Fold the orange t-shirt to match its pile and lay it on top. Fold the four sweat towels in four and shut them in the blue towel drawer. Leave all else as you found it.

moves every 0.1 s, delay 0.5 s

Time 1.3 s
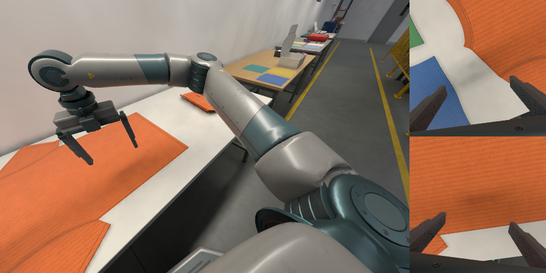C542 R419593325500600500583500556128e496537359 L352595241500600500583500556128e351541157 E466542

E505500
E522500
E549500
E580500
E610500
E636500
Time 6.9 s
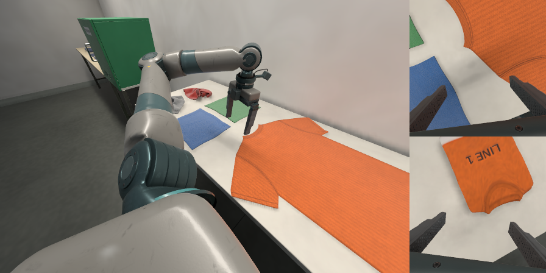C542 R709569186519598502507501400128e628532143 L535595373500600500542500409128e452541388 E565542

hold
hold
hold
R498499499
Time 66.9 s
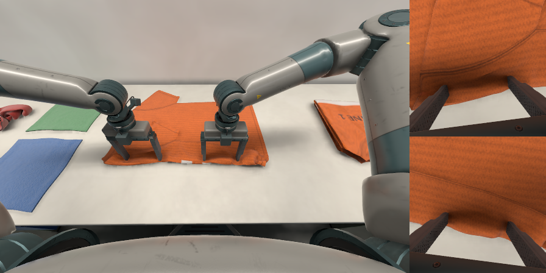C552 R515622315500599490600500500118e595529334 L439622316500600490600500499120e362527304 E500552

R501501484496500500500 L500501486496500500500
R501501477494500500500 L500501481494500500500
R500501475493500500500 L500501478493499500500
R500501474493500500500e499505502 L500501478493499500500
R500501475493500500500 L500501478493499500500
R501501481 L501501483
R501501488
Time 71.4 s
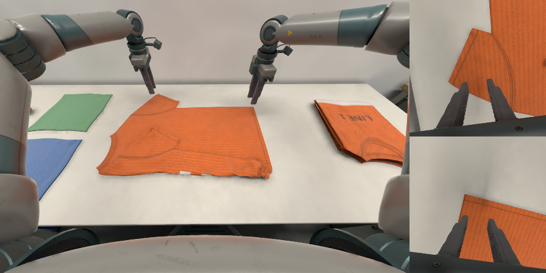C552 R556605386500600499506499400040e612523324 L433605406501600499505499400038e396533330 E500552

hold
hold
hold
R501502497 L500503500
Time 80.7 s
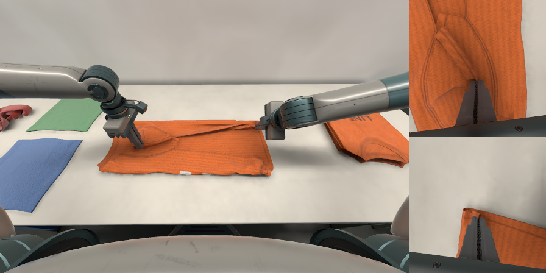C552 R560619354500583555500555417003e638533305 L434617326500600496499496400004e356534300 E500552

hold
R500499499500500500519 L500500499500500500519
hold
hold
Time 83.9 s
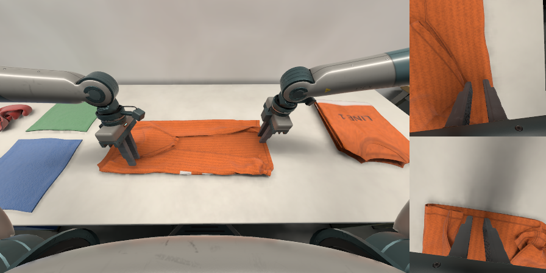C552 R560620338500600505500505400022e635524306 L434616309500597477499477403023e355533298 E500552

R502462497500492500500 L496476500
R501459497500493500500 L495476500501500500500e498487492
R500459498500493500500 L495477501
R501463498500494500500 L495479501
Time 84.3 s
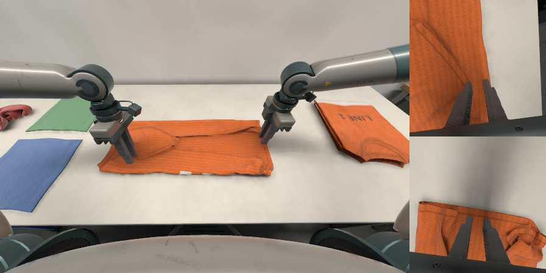C552 R560616335500600500505500400022e635522305 L433610309500597478499478403023e354531296 E500552

R501470499 L496483501
R500480499500497500500 L498489500
hold
R500495499 L500497499
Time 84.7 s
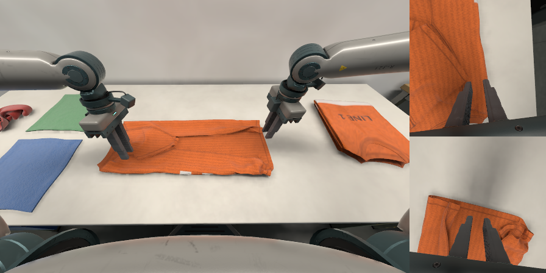C552 R561604335500600500513500401022e636517301 L432603310500598479499479402023e353528293 E500552

hold
hold
hold
hold
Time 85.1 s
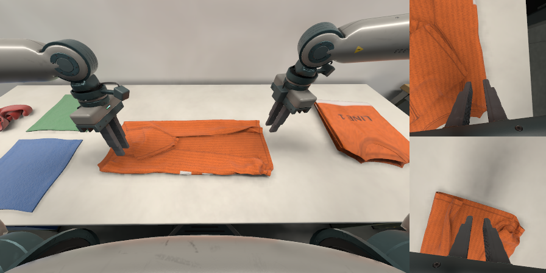C552 R561597335500600500517500401022e637514299 L431599310500598479499479402023e353526292 E500552

hold
B499503500
B496511500
L499500499501500500500 B491523500
L497500498501500500500 B486536500
B483547500
B480555499
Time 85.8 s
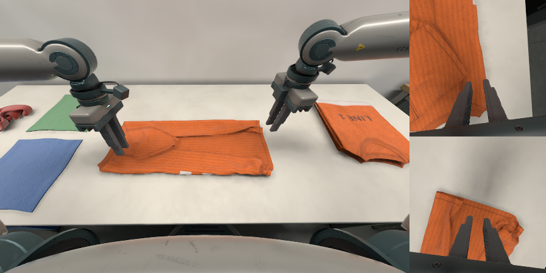C552 R561596335500600500517500401022e636514299 L431599310500598479499479402023e352526292 E500552

B478559499
B477561500
B477561500
B478558500
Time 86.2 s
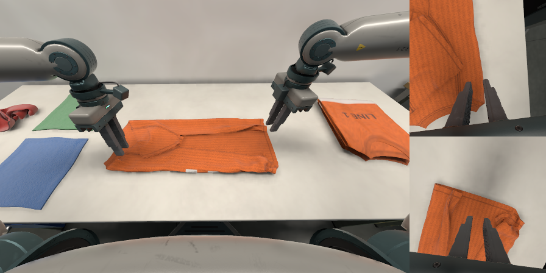C552 R560597334499600500517500401022e633513298 L430599310500598479499479402023e348526290 E500552

B480552500
B484544500
B488533499
B492521500
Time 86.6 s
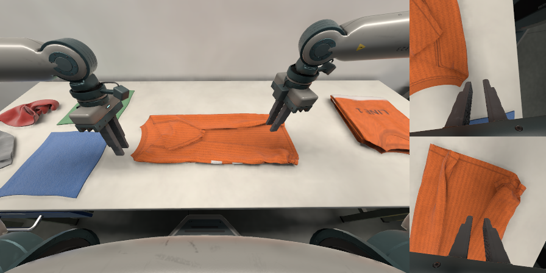C552 R561596335500600500517500401022e634514298 L431599310500598479499479402023e350526291 E500552

hold
hold
hold
hold
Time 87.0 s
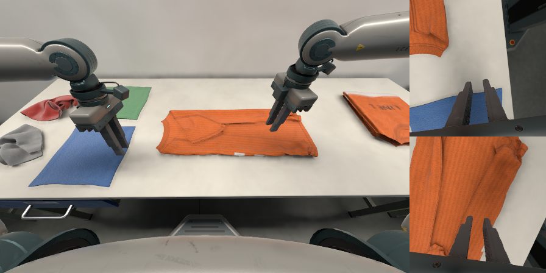C552 R561596335500600500517500401022e636514299 L431599311500598480499480402023e353526292 E500552

hold
hold
hold
hold
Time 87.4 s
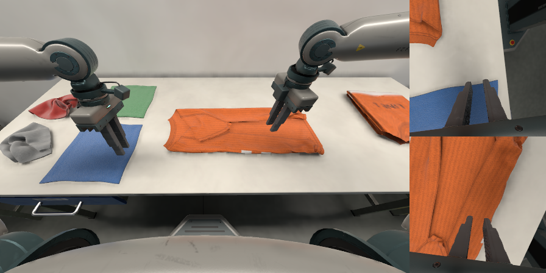C552 R561597335500600500517500401022e637514299 L431599310500598479499479402023e353526292 E500552

R500499500500500500503
R494498504500497500500 L503500500500497500500
R487497510500494500503 L506500502501493501503
R478496519500489500500 L511501505501488501500
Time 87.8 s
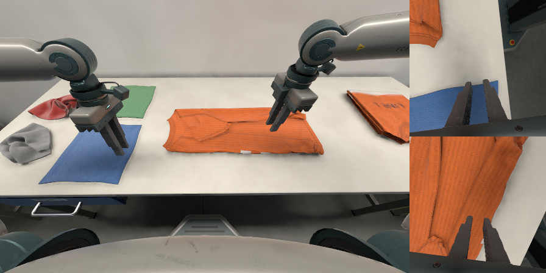C552 R561596335500600500517500401022e637514299 L431599310500598479499479402023e353526292 E500552

R470496525500485500505 L514502507502483502504
R463496531500482500500 L518503508502480502500
R458496533500480500505e458496536 L520503509503477502500
R455496535501478500500e454497536 L521503509503476502500
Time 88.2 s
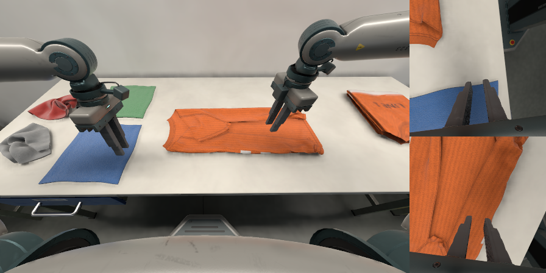C552 R559596336500600500519500402028e635513301 L432599311500598479502479402024e353526293 E500552

R453496535501478501505e453499535 L522503510503475502505
R451496534501477501500e452502534 L522503510503475502500
R451498532500478501505e450504533 L522503510503475502500
R450498530501478500500 L522503510503475502500
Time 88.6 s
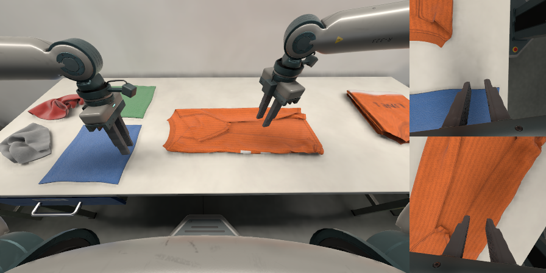C552 R551595343500600500533499406038e625512310 L436600313501598481518481403028e356524296 E500552

R450499528501478500500 L521503510503475502504
R449499526501477500500 L522503510503475502500e520489516
R449500525501477501500 L522503510503475502503
R448502524501478501500 L522503510502475503500
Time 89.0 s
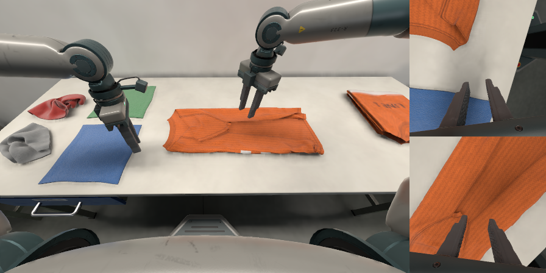C552 R536594354500600499555499416048e610512321 L442601316503599485544485411033e361522301 E500552

R448504523501478501503 L522503510502475502500
R448506522501478500500 L521504511503475503500
R447509521501478500500e444516517 L521503511503475502505
R446511521501478501500e442517515 L521503510503475502500
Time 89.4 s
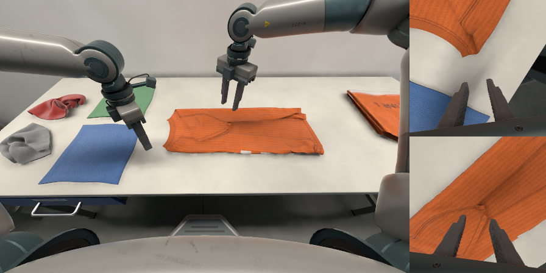C552 R521594363501600499573499432048e595514329 L449603319504599489566489426040e367518306 E500552

R446513520501477501500 L522503510503475502500
R446515520501477501500 L522503510503475502500
R446516519501478500500 L522503510503475503504e529489516
R449517518501479500500 L520503510503476502500e526489513
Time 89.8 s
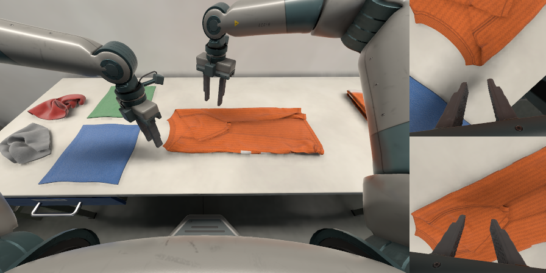C552 R504596371500600499588499452051e578518335 L456604323504600493584493446045e374515311 E500552

R453517515501481500500 L518502509503478502500
R460514512501484501500 L515502507502482502500
R468512509501487501500 L513501504502486501500
R480507506 L509501503501491501500
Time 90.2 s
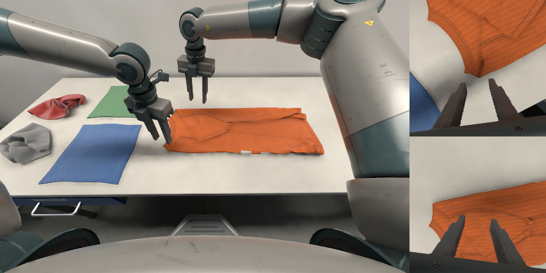C552 R487600378500600499597500474051e560524339 L462605326502600496596497471049e382512315 E500552

hold
hold
L501499499500499500500
hold
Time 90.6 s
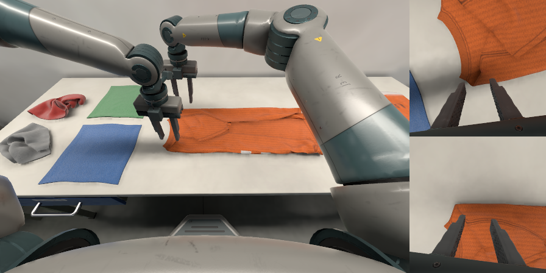C552 R473605382500600499600500494051e544531339 L467606329500600499600500494049e389509319 E500552

hold
hold
hold
L502499498
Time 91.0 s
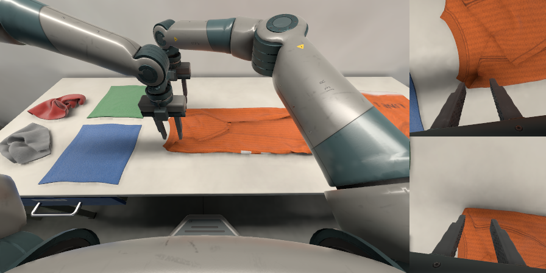C552 R469607384500600500600500500051e541532339 L469607330500600500600500500049e391509319 E500552

hold
R502498499
hold
hold
R501499499
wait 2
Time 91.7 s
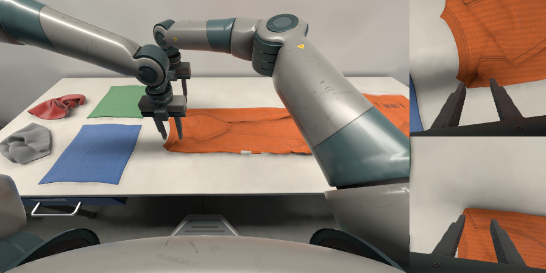C552 R469607384500600500600500500051e541532339 L469607330500600500600500500049e391509319 E500552

R501503499 L502503499
R502507500 L503507498
R504514500 L504514497
R505520500 L504520497
R504524500 L504524497
R503526499 L503526497
R502526499 L502527498
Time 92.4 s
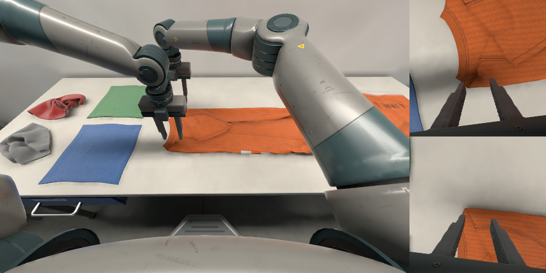C552 R469607384500600500600500499051e541532339 L469607330500600500600500500049e391509320 E500552

R501526499 L501526498
R501522499 L501522498e504514508
R501517499 L501517499e504510506
R501510499500499500497 L501510499
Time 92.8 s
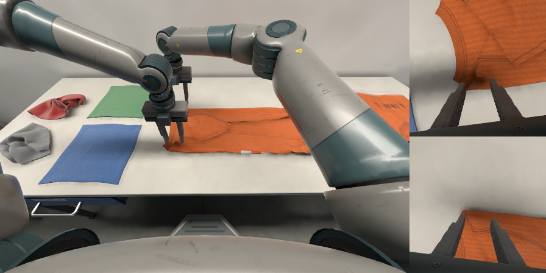C552 R470613384500600500600500499051e542536340 L470613329500600500600500500049e393513323 E500552

R501505499500499500509
hold
hold
hold
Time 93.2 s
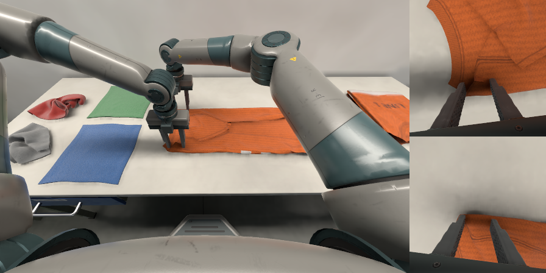C552 R470621384500600500600500499051e542541340 L470621329500600500600500500049e394518325 E500552

hold
hold
R502502499500500500490 L502502499500500500490
R504502499500500500490 L503502499500500500490
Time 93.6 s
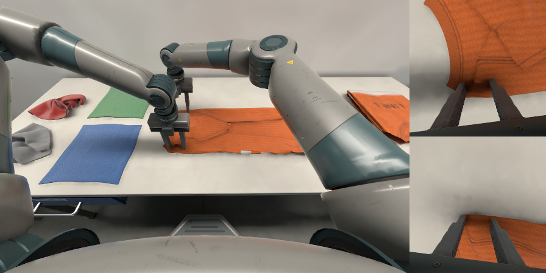C552 R470623385500600500600500500050e542542340 L470623329500600500600500500049e394518326 E500552

R505502499500500500490 L504502499500500500492
R505502499500500501490 L505502499500500500490
R506502499 L505502500500500500493
R505502499500500501490 L505502500500500500490
R506502499 L505502500
R505502499500500500490 L505502499500500500490
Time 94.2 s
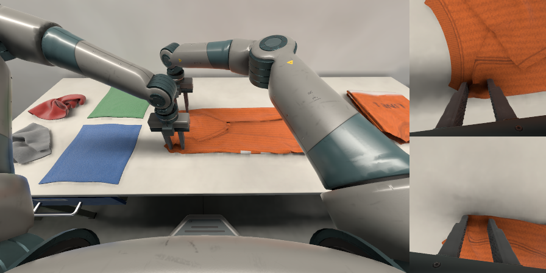C552 R471623385500600500600500500040e542541341 L471623329500600500600500500033e395518326 E500552

R506502499500500500490 L505502499
R506502499500500500495 L505502499500500500496
R507502499 L505502499
R506502500 L506502499
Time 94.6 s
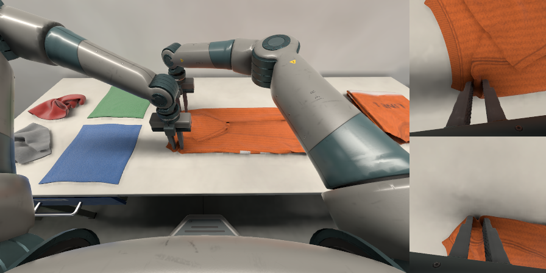C552 R472623385500600500600500500021e544541341 L472623329500600500600500500020e396518327 E500552

R507502500 L506502499
R506502500 L505503499
L504503499
hold
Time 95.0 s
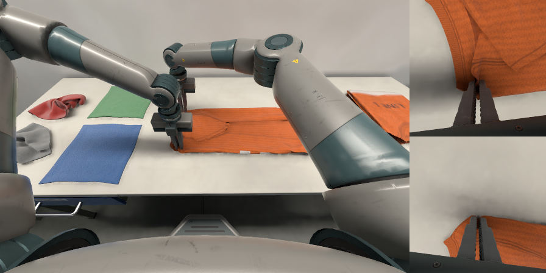C552 R473623385500600500600500500006e546541341 L473623329500600500600500500008e398518327 E500552

hold
hold
hold
R504497499 L502496499500500501500
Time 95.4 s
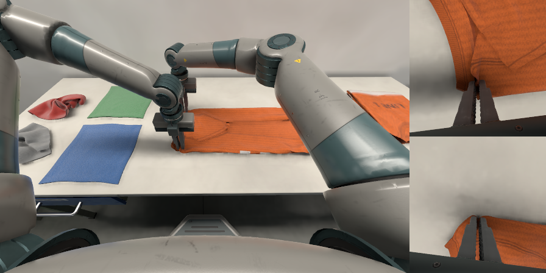C552 R474623385499600500600501500006e547541341 L475623329500600500600500500008e399518328 E500552

R505490499500501501500 L503490499
R507480500500501502500 L505481499500500502500
R508471500500500503500 L507472498500500503500
R509464499500500504500e517480498 L509464498501500504500
R511460498500500505500 L511461498500500505500
R514459498500500506500 L514459499500500506500
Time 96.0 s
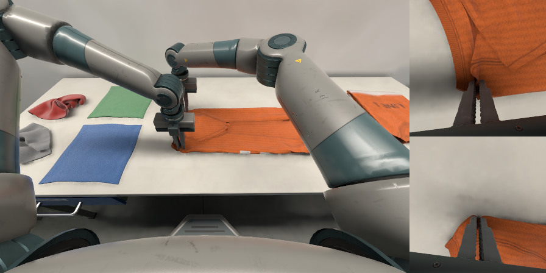C552 R475622384499600500600501500006e548540341 L475622329499600500600501500008e400517328 E500552

R516459499500500506500 L516459499500500506500e525472495
R519460499500500505500 L519460499500500505500e527472495
R520460500500500505500 L520460499500500505500
R521461499500500505500 L522462498500500505500
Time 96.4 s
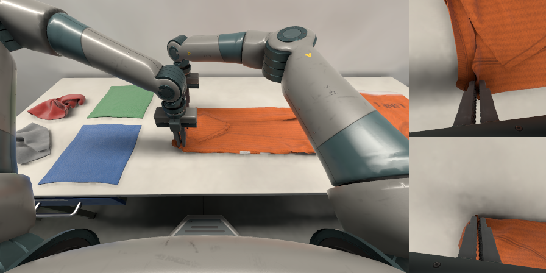C552 R477614384496600500600504500005e553535340 L477614329496600500600504500007e403511326 E500552

R523463499500500506500 L523463498500500506500
R525464499500500506500 L524464498500500506500
R526465499500500506500 L526465498500500506500
R527466498500500506500 L527466498500500506500
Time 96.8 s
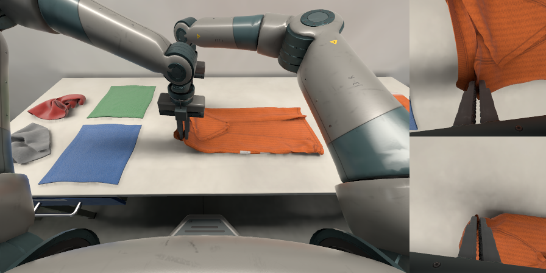C552 R481602384490600500600510500005e562528339 L481602329490600500600510500007e410501324 E500552

R528467498500500506500 L528468498500500506500
R528470499499500506500 L528471499500500506500
R526473499499500505500 L527473499500500506500
R523478499500500504500 L523478499
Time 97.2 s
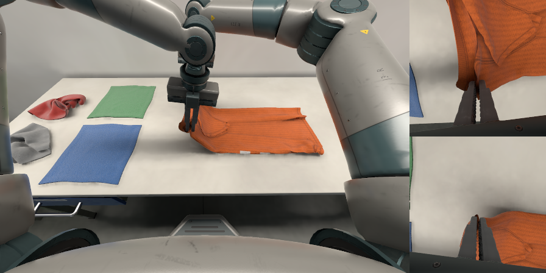C552 R488591384484599500599516500005e572524338 L488591329484599500599516500007e420495323 E500552

R518483499500500503500 L518483498500500504500e526493495
R512489499e511497496 L511489499e517495497
hold
R502497499 L502497499
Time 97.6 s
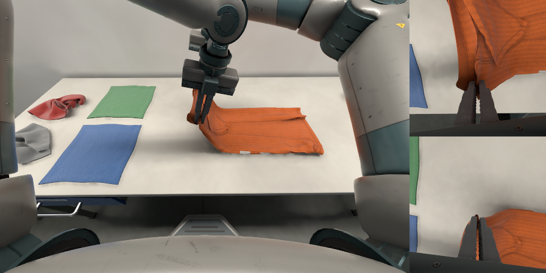C552 R497581384478597500597522500005e582521335 L497581329478598500598522500007e432490322 E500552

R500499499500500500500 L500499499
hold
hold
hold
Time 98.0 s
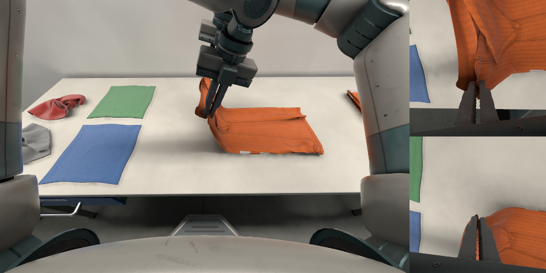C552 R502576384474597500597526500005e587520333 L502575329474597500597526500007e439487320 E500552

hold
R498499499
L498499499
hold
R498499498
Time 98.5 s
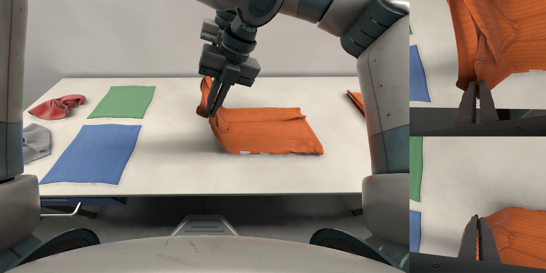C552 R503576384474597500597526500005e587520333 L503575329474597500597526500007e439487320 E500552

hold
hold
hold
hold
hold
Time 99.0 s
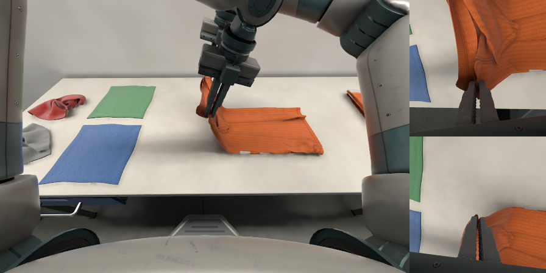C552 R502576384474597500597526500005e587520333 L503575329474597500597526500007e439487320 E500552

hold
B500494500
B500483500
B500471500
B500459500
B500449500
B499441500
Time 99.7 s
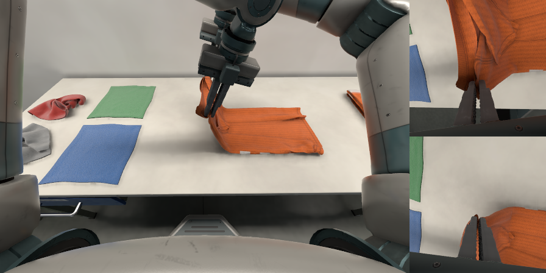C552 R502576384474597500597526500005e588520333 L503575329474597500597526500007e439487320 E500552

B499436500
B500433500
B500432500
B500433500
